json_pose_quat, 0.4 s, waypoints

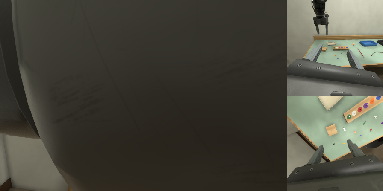R 564 -645 1028, -1 0 -100, -96 29 1, 76. L 457 -310 1073, -3 -99 -12, -98 5 -20, 80. Camera 204 319 1193, 24 -92 -32, -96 -26 3
{"right": {"position": [0.564, -0.645, 1.028], "rotation": [0.001, 0.596, -0.803, -0.003], "gripper": 0.076}, "left": {"position": [0.457, -0.310, 1.073], "rotation": [0.427, 0.464, -0.586, 0.509], "gripper": 0.080}}

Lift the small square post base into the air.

{"right": {"position": [0.578, -0.663, 1.021], "rotation": [-0.001, 0.646, -0.763, 0.002]}, "left": {"position": [0.458, -0.340, 1.076], "rotation": [0.474, 0.525, -0.473, 0.525]}}
